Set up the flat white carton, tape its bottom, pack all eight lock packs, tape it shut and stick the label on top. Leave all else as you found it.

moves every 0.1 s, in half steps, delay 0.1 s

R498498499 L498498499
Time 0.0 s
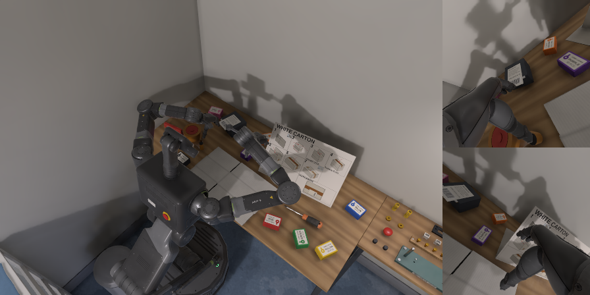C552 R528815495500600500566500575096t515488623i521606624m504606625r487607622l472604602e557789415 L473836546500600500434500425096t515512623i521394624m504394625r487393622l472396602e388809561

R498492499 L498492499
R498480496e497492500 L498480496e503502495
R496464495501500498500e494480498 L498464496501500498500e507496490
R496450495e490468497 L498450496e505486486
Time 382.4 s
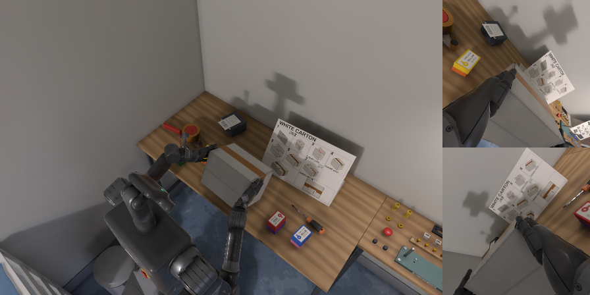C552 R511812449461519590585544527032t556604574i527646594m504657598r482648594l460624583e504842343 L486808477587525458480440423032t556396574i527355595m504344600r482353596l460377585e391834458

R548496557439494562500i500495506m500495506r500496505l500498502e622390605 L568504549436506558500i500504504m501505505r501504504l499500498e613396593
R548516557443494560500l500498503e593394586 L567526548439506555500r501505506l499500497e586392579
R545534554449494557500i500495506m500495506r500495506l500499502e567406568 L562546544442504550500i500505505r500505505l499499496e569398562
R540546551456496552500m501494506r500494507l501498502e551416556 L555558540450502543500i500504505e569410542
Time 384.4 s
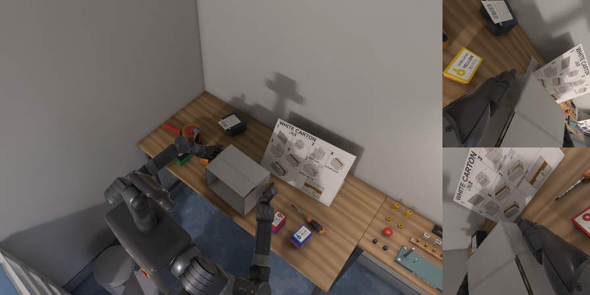C552 R527830451448518584575557534029t556604574i527643598m504653602r482645597l460621588e517835329 L488830490583519448468440427030t556396574i527356597m505346602r483355598l460377585e376832457

R467536471549504452500 L470534463551496446500i500501500e460548390
R469534475543504457500i500501498 L477536471544494455500m500499498
R475534480537506465500 L482534477536494464500m500498497
R476534483536506467500 L485536477534494466500i500499500
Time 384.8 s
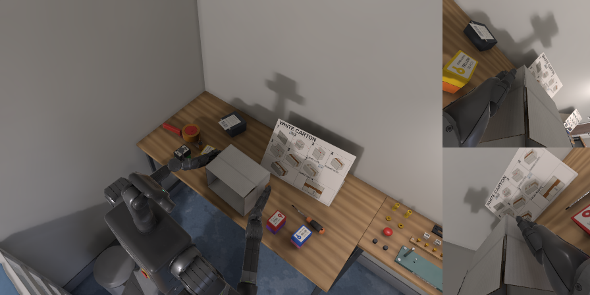C552 R520837445454505589588513545029t556604574i527641600m504653602r482645597l460621588e503842315 L482836483589504454455487412028t556396574i526357597m505349605r483355597l460377585e368843433

R476536483537504465500 L483536476536494464500m500497497
R474534481540504462500 L484536471540494462500
R480526483531504471500 L487524476532496469500m500497496
R487514491518502486500 L495514487517498483500m500498497
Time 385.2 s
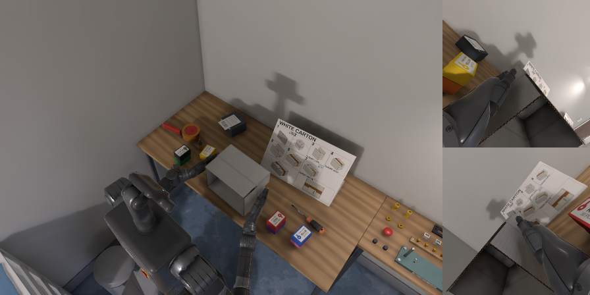C552 R516843441456493590589481542028t556604574i527641600m504653602r482645597l460621588e498844314 L478843478590493457459518411030t556396574i526356597m505347602r483355597l460377585e381850414

L498502499506500495500m500500499
Lm500501501
hold
R502498501 L502498501498500503500e488498506
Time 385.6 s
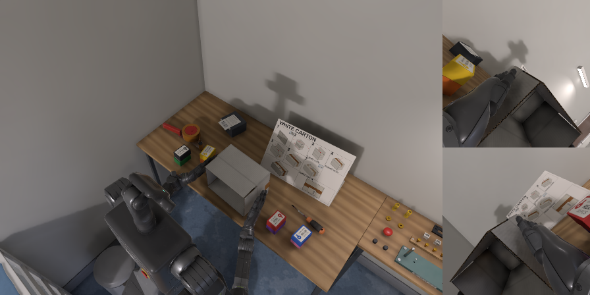C552 R514844440457491590588476540028t556604574i527641600m504653602r482645597l460621588e498844314 L478843477590491458461525411030t556396574i526356597m505346601r483355597l460377585e382850413

R500496503497500500500 L503490500490500510500e462494522
R500494503496500502500 L504480501483502517500e439486537
R498494503495502504500 L504476501479502522500e429480550
R498494503495502507500 L505474503479500522500e427472564
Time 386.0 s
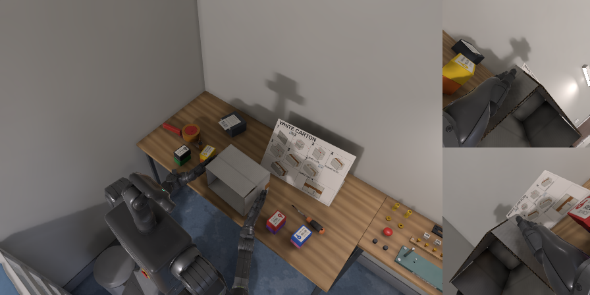C552 R515843441457492590588477541028t556604574i527641600m504653602r482645597l460621588e497844314 L478841477590495457458515410030t556396574i526356597m505347602r483355597l460377585e373848419

R499494504495502507500 L505474503479500522500
R502492504497500505500 L506474502478500521500
R499494504495500504500 L506474502478500521500e434436605
R500496503495500504500 L506474502479500519500e455446583
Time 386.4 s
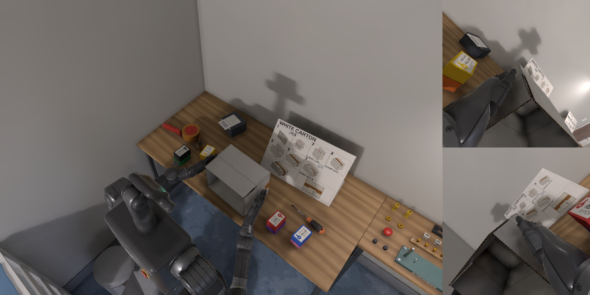C552 R514842441458493590590481540028t556604574i527641600m504653602r482645597l460621588e496844314 L479837478590502457457496410030t556396574i526356597m505347602r483355597l460377585e359839436

L503482502486500512500e480470545
Le495492514
hold
hold
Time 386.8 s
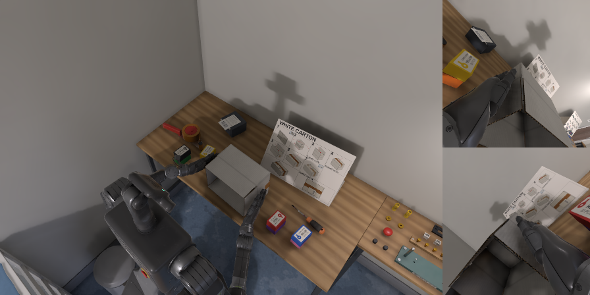C552 R514842442458494591590484541028t556604574i527641600m504653602r482645597l460621588e496845314 L479835478590505457458485410030t556396574i526356597m505347602r483355597l460377585e356835442

R499498502 L503498500
R492498511502504501500 L510498493
R483498520502506501500 L519498484500498500500
R479500526502508501500 L524498477
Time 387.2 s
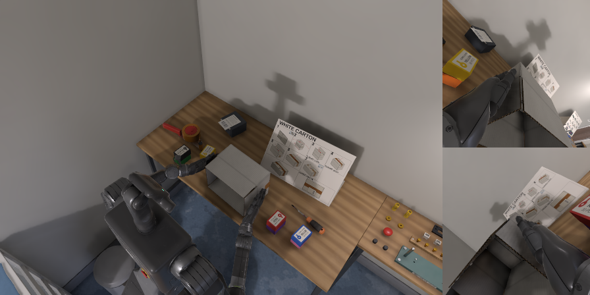C552 R513842444460493591591484539028t556604574i527641600m504653602r482645597l460621588e492846316 L481834477590505457458486410030t556396574i526356597m505347602r483355597l460377585e358836441

R479494526498506503500 L525494476498496503500
R492468519489502512500 L524468477489498512500i500503503
R501436508476496523500m500500499 L526440481476496523500i500503503
R511414505466490534500i501501499l500501498e506500522 L530420489464496533500i500504504m500504505r500503504
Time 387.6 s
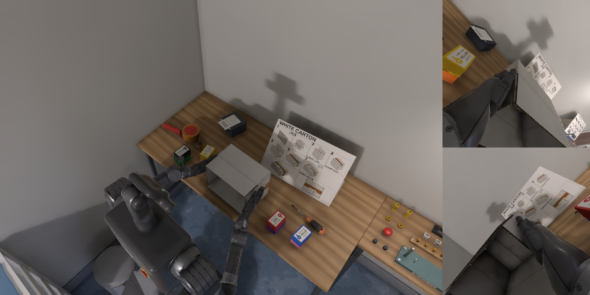C552 R512837447464497593593493536031t556604574i526644596m504655600r482646596l460622586e483849320 L484829474592509461464477410033t556396574i526354593m504343598r483353594l460377585e367843432

R517410507457486543500i501500499m501498502e540494541 L535418496454496541500m500505506
R523416512451486548500i501500499r501498502l500501498e587482560 L542426503446498548500i501504504r499504505l500501501
R527426517444488554500i501500498r501498503e610470584 L546440511441500551500m500506507l500500501
R531446522439494557500i501498501r500497504l500501498e616456605 L555462520436504555500m499507508
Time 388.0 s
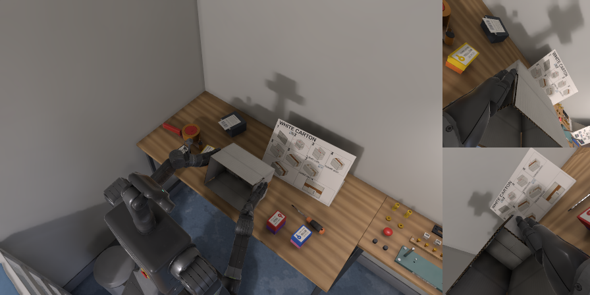C552 R517823447457514589587533536032t556604574i527645594m504655599r482647595l460624584e494847330 L490816476589524461482440422032t556396574i527355594m505344599r483353595l460377585e389841447

R533462526438496559500i500498501m500497504l500500498e608440617 L557482526435506557500i500502503
R533484529437498561500i500498503l501500499e610424604 L561506529432510557500m499507508e614406591
R532504530440500560500m500496505l501500498e596420593 L561524529433512555500i500503504r499504504e588394587
R529524528445502556500i500498503l501501498e580424570 L560542526439512550500i500505505m499508509e567394575
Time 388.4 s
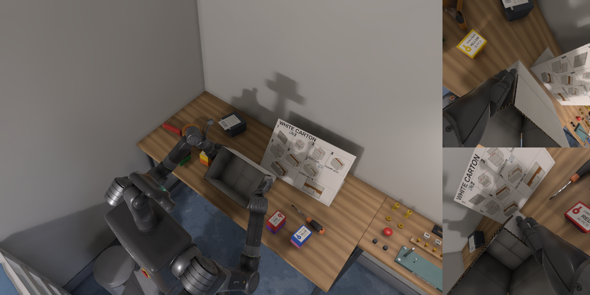C552 R523820451451531581570570516031t556604574i527644594m504655599r482647595l460624584e509838346 L499816482578535449506414450032t556396574i527354594m504344599r482353596l460377585e406828462

R526536526452504549500i499498503m501495506r501496505l500501497e551436559 L554552524447510543500i500505506m499509510r499505505e571408548
R520538520464504540500l500501496e529454545 L543554516457508533500r499505506
R514538515474502533500i499499502m501494507r500495505l499502495e517468532 L533550506465506524500i501505506m500509509
R505534511486500522500i499498503r500496505e514480515 L523540499477504515500
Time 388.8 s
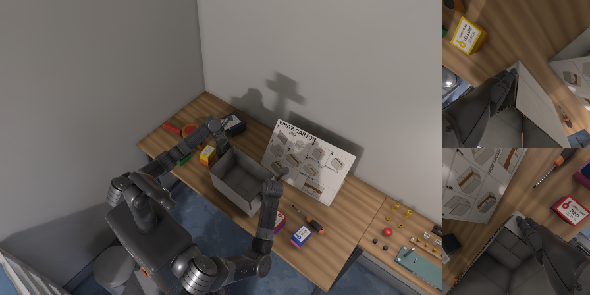C552 R530828455444540573547588488031t556604574i527645595m505655600r482647595l460625582e521826357 L507827487564538434531408477030t556396574i526356596m504346601r482355598l460377586e419811472

R500526507494500515500i499497504m500494507r500495506l500499502e513488502 L515528493485502507500m500508508r500504504
R506512495i499496505r500493507e510496490 L500514500491502499500r500503503
R518498478506498509500m500494507 L485498514
R526484467509498509500m500494506l500498503 L474484526495500494500m499507507
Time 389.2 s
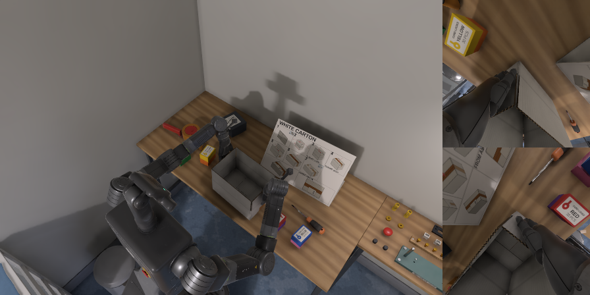C552 R532832454441540570540590482029t556604574i527643598m504653603r482644598l460624583e524822358 L508833489560538430537409483028t556396574i527358599m504349604r482358600l460377586e425806472

R534474463509498509500i500500499m500496504r501496504 L468476531i500499500m499505505r500498498
R534460463i500502498m500502498r500502498 L465460532497498498500i499497497m500496497r500497497
R533444464m500505495r500504496 L466444530i499497497m501493493r500497497e477466528
R529428467502500501500i500501499r500505495 L469428529i499500499e474450536
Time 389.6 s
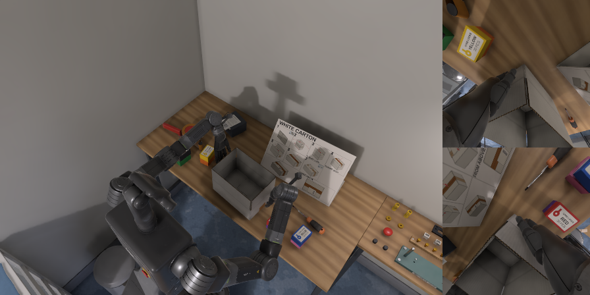C552 R539825447439535571536592486029t556604574i526644597m504651605r483642600l460623585e528821353 L501826495562535429535408485027t556396574i527359600m504350606r482356598l460377586e421803476

R527420470i501501499e535460493 L471420526i500501500m500497496e474440536
R518438478i500500499e530466492 L480438518i500498497e483454524
R508468489m500500499 L488468506e493478510
L496494499498500499500e500496503
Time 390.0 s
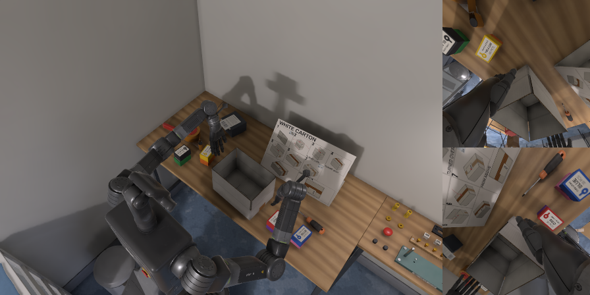C552 R542814443439534571536592487030t556604574i527643597m504653603r483645597l460623585e533816352 L497815499562535429535408485028t556396574i526360602m504347602r482355598l460377586e417795481

hold
Li500501500
Li501497496
hold
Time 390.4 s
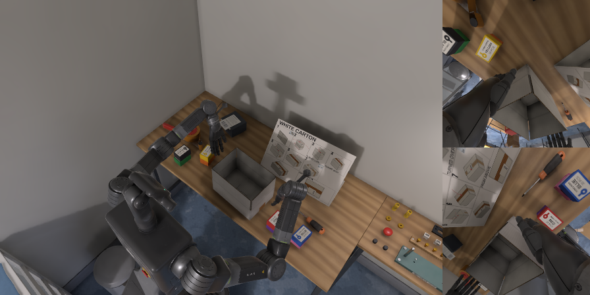C552 R543814443439534571536592487029t556604574i526643597m504653602r483645597l460623585e533815351 L497815500562534429535407486027t556396574i526361602m504347602r482355598l460377586e417795481

R497496498 L498496496
R495496497 L496496495i500497496
Li500501500
Li500497496
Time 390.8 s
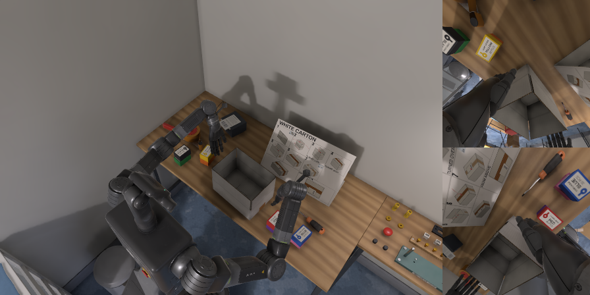C552 R542814443439534571536592487029t556604574i526643597m504653602r483645597l460623585e533815351 L497814499562534429535407486028t556396574i526359601m504347602r482355598l460377586e417795481

hold
hold
R508452489e529464491 L491450506e495464514
R517406480e553426481 L482404514i500501500e487428525
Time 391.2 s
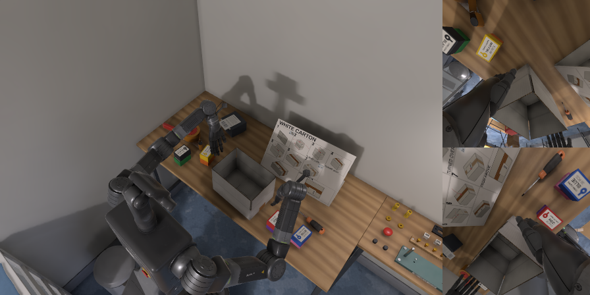C552 R542814443439534571536593487029t556604574i526643597m504653602r483645597l460623585e533815351 L497814499562534429535407486028t556396574i526359600m504347602r482355598l460377586e417795481

R523372472e567394475 L475370521i500497497e483398530
R519382474e555396478 L474382519e489402522
R513420482e533430484 L483420513e497434510
Li500500499
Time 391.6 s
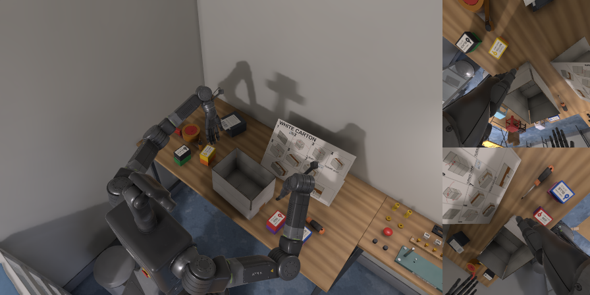C552 R546790438439534571536592487029t556604574i526643596m504653602r483645597l460623585e545796346 L493791503562534430535407486029t556396574i526357598m504347602r482355598l460377586e413776487

R500494497 L498496499i500500499
Li501500500
Li501497496
Rt503498501i500499502
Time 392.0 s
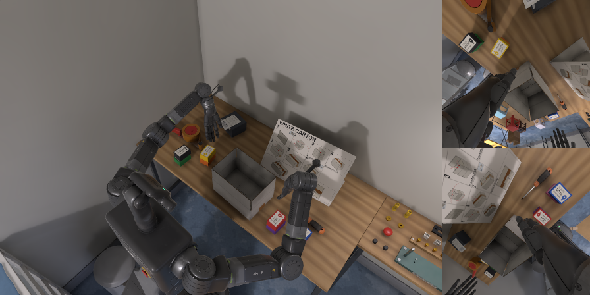C552 R546790438439534571536592487029t556604574i526643596m504653602r483645597l460623585e545795346 L493791504562534429535407486028t556396574i527359600m504347602r482355598l460377586e413776487

Rt518481512i499491510m500494507r500498502 Li500500499
Rt521453529i497482517m500481515r501489511l502497504 Li500501500
Rt500425544i495468523m500464521r503480517l505494507 Li500497496
Rt457411538i496475516m500469514r504474518l509488513
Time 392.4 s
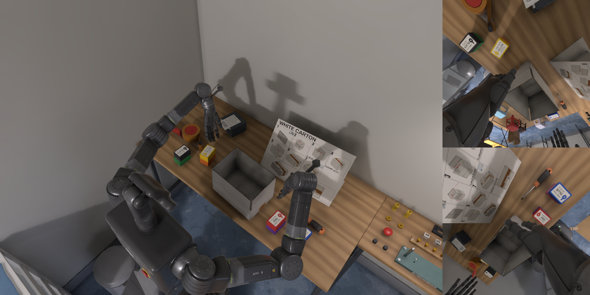C552 R546790438439534571536592487046t576574595i524630610m504640614r483638604l461621587e545795346 L492791503562534429535407486027t556396574i526362603m504347602r482355598l460377586e413776487

R498498499t446430521i498485508m500478508r503474513l509486512
Rt456459504i499492504m500487503r502482507l506491508
Rt479482497
Rt490493498l502497502
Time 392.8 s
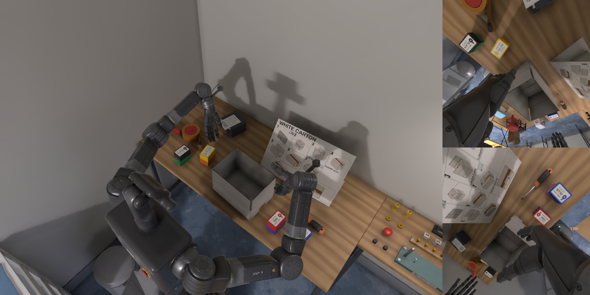C552 R546790438439534571536592487096t520491624i521607624m504608626r487608621l470607600e545795346 L493791503562534429535407486028t556396574i526360601m504347602r482355598l460377586e413776487

Ll499498498
Rl501498501 Lt504503502i500499499m500500501
Lt520521513i498508507m500507507r501503503
Rl500499501 Lt520550532i497516514m500521517r502512511l502503503
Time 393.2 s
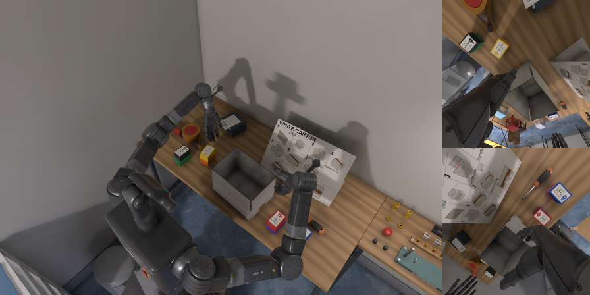C552 R546790438439534571536592487096t515488623i521606624m504607626r487607621l472605602e545795346 L493791503562534429535407486030t558398576i526360601m504346602r482355598l460377585e413776487

Rl500500501 Lt496577544i496526518m500538520r503519515l505506508
Lt452589538i497524514m500537515r504528517l509513513
Lt443568518i498517508r503520511l509514512
Lt462538503i499508504m500510502r502515507
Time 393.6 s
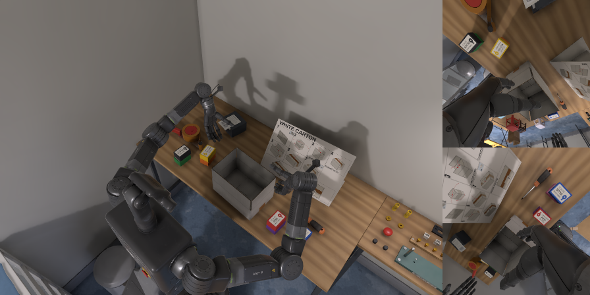C552 R546790438439534571536592487096t515488623i521606624m504607626r487607621l472603603e545795346 L493791503562534429535407486083t546486625i522389622m504388625r486381616l467387596e413776487

Lt486517497r501509504l503506504
Lt492506498
Ri500498501m500499500r500499500l500499500 Lt494500500i500502501m500501500r500504501l501501501
R500498497507480493500t500505501i500491501m500493499r500493500l500496502 L475514490507520487500t495493501i500510502m500507500r500507500l501504503e471508509
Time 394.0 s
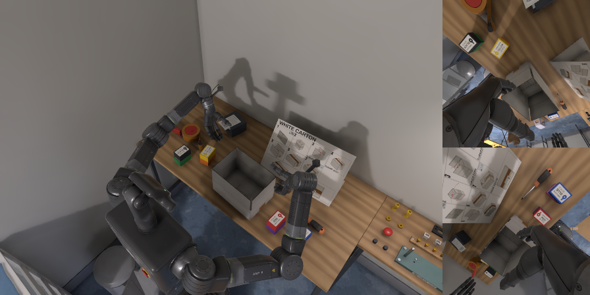C552 R546790438439534571536592487096t515488623i521606624m504607626r487607621l472602604e545795346 L493791503562534429535407486096t516512623i521394624m504393626r487393622l472395602e413776487

R501500496518448481500t500511501m500488499r500488500l500495503 L436540476514552470500t499489501i500509501m500512500r500512500l501509505e422522516
R502500497528422471500t500508501i500494500m500488500r500488500l499495502 L409558472519578457500m500511500r500511500e406534514
R501500498532412466500t500506500i500495500m499494500r500494500 L407558478521590451500t500497501i500503500m500504500r500504500l500503502
R504500501532412466500t500501500i500498500m499499500r500497500 L420550492521592451500t500501500i500504500m500504500r500503500l500503501
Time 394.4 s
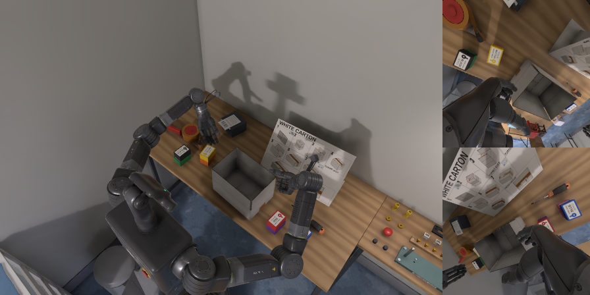C552 R546790437419536545549585519082t515498624i521595625m504594625r488594621l472594607e545793349 L478799499535531412501405468082t515502625i521404625m504405626r487405622l472404606e399781489

R507504500532412469500t500507501i500496501m500499500 L432542503521592454500i500504500l500502501e482504502
R510506500532412469500t500502500i500498500 L443532514521590454500t500501499e500494500
R510508497533410467500t500505500i500497500m500498500 L449526520524592453500t500497500e510482503
R509508494534412466500t500509500i500495500m500497500 L453522525523592455500t500499500i500501500e522480501
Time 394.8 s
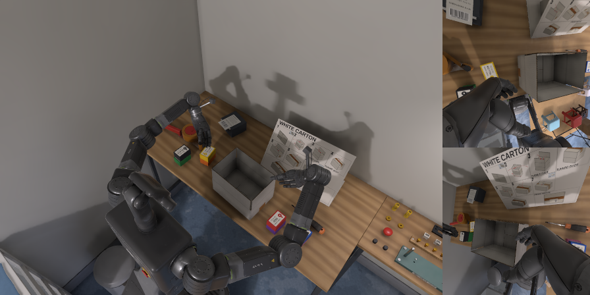C552 R548792436413549503540567563075t515502625i521591626m504593625r488593621l472594607e544787357 L465807501490540409452418469080t515502625i521408625m504408626r488407622l472406607e397782489

R507514493532412466500t500499500i500501500m500499500l501498501 L453520531523592455500t500494501i500503501m500501500e524480500
R508518489532412466500 L456516535524592453500t500499500i500499500m499500500
R508522486532412466500m500501500 L456514537525594454500t500498500i500501500m500501500
R508526481533412467500l500501500e493476520 L453514538525592454500t500493501i500504500m500502500
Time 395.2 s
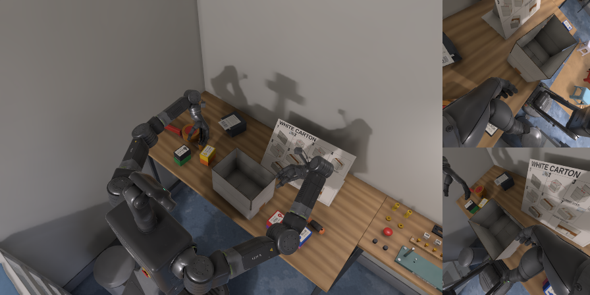C552 R550796433430566473511548587074t515503625i521592626m504592625r488593621l473592608e543781364 L456812508459558430422437494076t515499625i521409626m504408626r487407622l472406607e400779489

R506530477533410467500l500502499e499480504 L452514537525592454500t500486500i500508500m500504499
R505536469533410467500e507494487 L446516538527592453500t500502500i500499500m500499500
R504542464532412466500e511510471 L444518536527590453500t500506499i500495500
R502554460530416468500e515526459 L442524532524584456500
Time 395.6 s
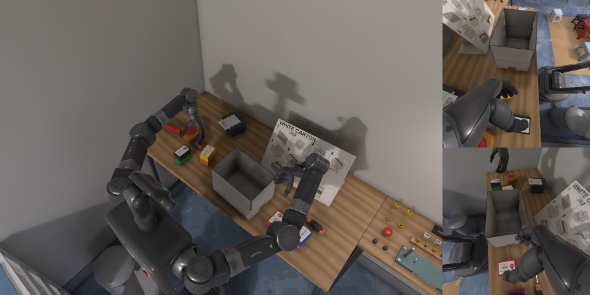C552 R553805428474587459460529587076t515502625i521592626m504592625r488593621l473591609e543779363 L445817519451584477417463541072t515496625i521410626m504409625r487407622l472406607e395778489

R500564458527426473500 L444530526519576460500
R498580464521442481500 L454542519516560467500
R500592473515460486500 L468552514512542477500
R500602486507478493500 L484564506507522487500
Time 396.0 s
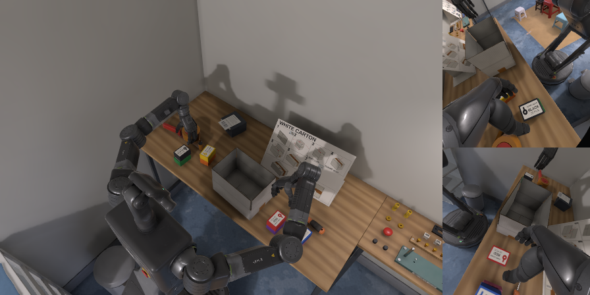C552 R554819422504595468432526568076t515502625i521592626m504592625r488593621l473591609e545788354 L436825524467594504433474569075t515498625i521408626m504408626r488407622l472406607e384782489

R501610491 L492570501
R500586497 L498556499
R500546497 L500528497500500500500
R500510497503500500500
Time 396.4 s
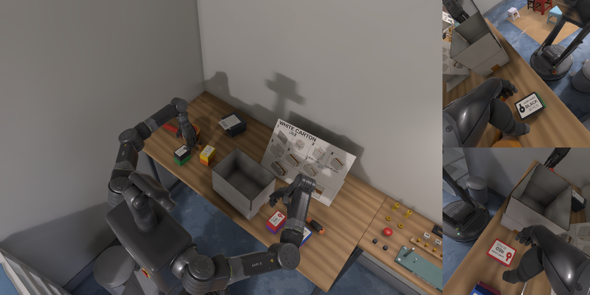C552 R554836421506595469429526566076t515502625i521592626m504592625r488593621l473591609e544795352 L435836525470595506435475572075t515498625i521408626m504408626r487407622l472406607e383786488

hold
hold
R500496497500500500500 L500498497
hold
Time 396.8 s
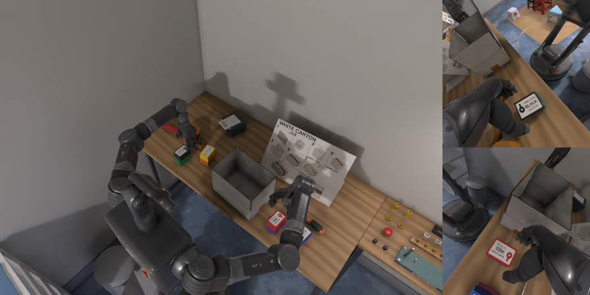C552 R554836421506595470429525566076t515502625i521592626m504592625r488593621l473591609e543796352 L435836525470595507435475572075t515498625i521408626m504408626r487407622l472406607e383787488

L502498497
L502498497
hold
hold
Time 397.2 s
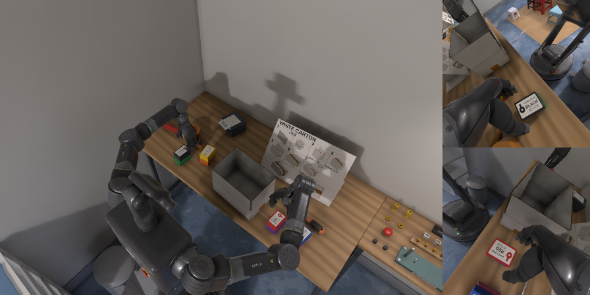C552 R554836421506595470429525566076t515502625i521592626m504592625r488593621l473591609e543796352 L436836525470595506435475572075t515498625i521408626m504408626r487407622l472406607e383787488

R500522497
R499544494
R497562493
R499562494t500501500i500498500m500497500r500497500l499501500
R500562497i500499500m500499500
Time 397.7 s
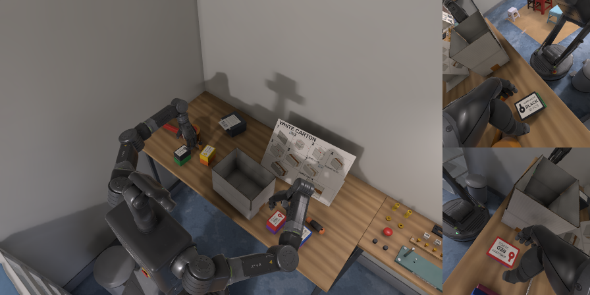C552 R554843421506595470429525566076t515502625i521592626m504592625r488593621l473591609e542799351 L436836525470595506435475572075t515498625i521408626m504408626r487407622l472406607e383787488

R500556497t500507500i500497500m500498500
R500536497t499500500i500501500
R500514497t500505500i500497500m500497500
Rt500499500i500499500m500499500
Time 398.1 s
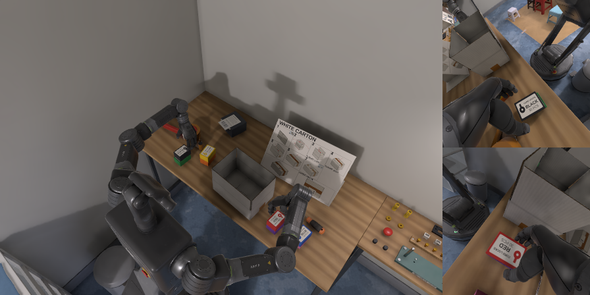C552 R554854421506595470429525566071t515505625i521591626m504590625r488590621l472591608e540803352 L436836525470595506435475572075t515498625i521408626m504408626r487407622l472406607e383787488

hold
hold
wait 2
R502498497
hold
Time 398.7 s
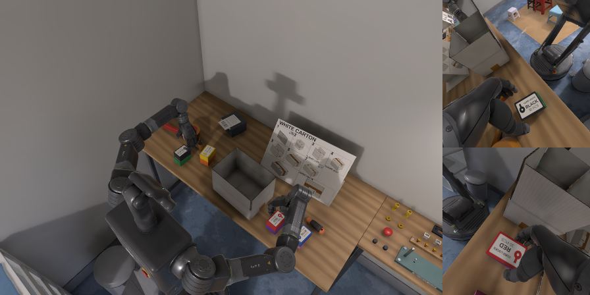C552 R554854421506595470429525566069t515505625i521589626m504589625r488590621l472591608e540803351 L436836525470595506435475572075t515498625i521408626m504408626r487407622l472406607e383787488

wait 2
Rt500501500i500498500m500497500r500497500l500497501
Rt500503500i500496500m500495500r500494500l500495501
Rm500495500l500495500
Rt500503500i500496500m500495500r500495500l500496500
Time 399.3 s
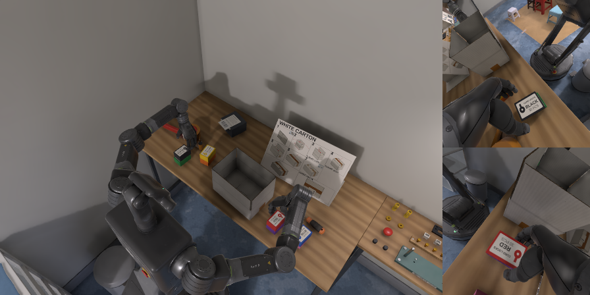C552 R554854421506595470429525566065t515506625i521586626m504585625r488586621l473587610e540803352 L436836525470595506435475572075t515498625i521408626m504408626r487407622l472406607e383787488

Rt500503500i500496500m500495500r500495500l500496500
Rt500503500i500496500m500495500r500495500l500495500
Rt500503500i501495500m500495500r500495500
Rt500499500i501495500m499500500r500495500l500496500
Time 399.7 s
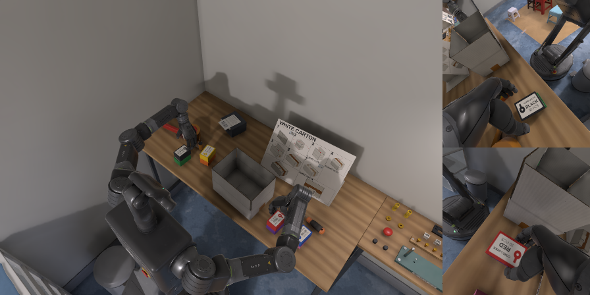C552 R554854421506595470429525566057t515509625i521582626m504580625r488580621l473581609e540803352 L436836525470595506435475572075t515498625i521408626m504408626r487407622l472406607e383787488

Ri500495500m500501500r500495500l500495500
Rt500504500i500499500m500499500r500497500l500497500
Rt500512499i500497499m500496499
Rt501519498i500494499m500495499
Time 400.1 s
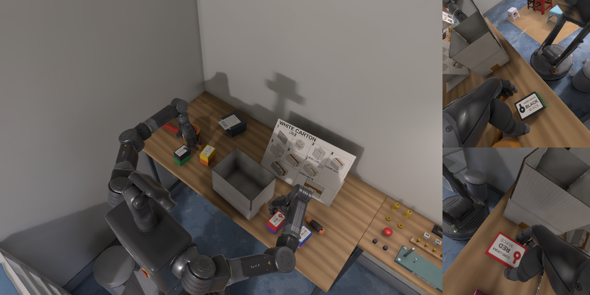C552 R554854421506595470429525566056t515509625i521579626m504580625r488575621l472576609e540803351 L436836525470595506435475572075t515498625i521408626m504408626r487407622l472406607e383787488

R500488497i499492499m500495499
R497442500t501518498i499489499m500492499r500497500l500498500e512472501
R494388505i499488499r500496500l500497500
R486348512
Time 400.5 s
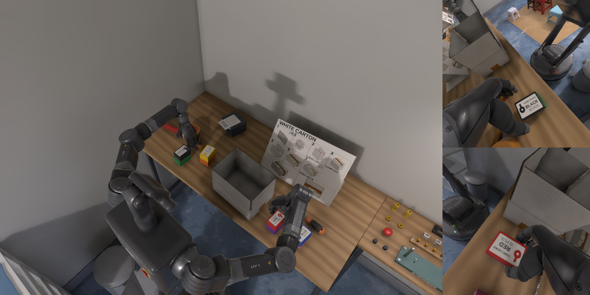C552 R554848421506595470429525566052t516512624i521579625m504579625r487574622l472575609e542799351 L436836525470595506435475572075t515498625i521408626m504408626r487407622l472406607e383786488

R476340520 L500498497
R465350532
R454370543e501430550
R437408561e492436559
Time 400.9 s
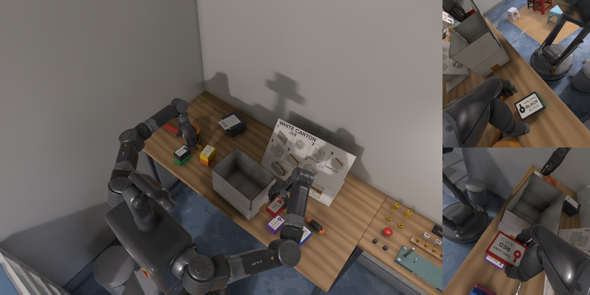C552 R550822425506595470429525566052t516512624i521579626m503579625r487572622l472574609e544790355 L436836525470595506435475572075t515498625i521408626m504408626r487407622l472406607e384786488

R424442576e480452569
R409476590
R401496597
R396508600e447478588
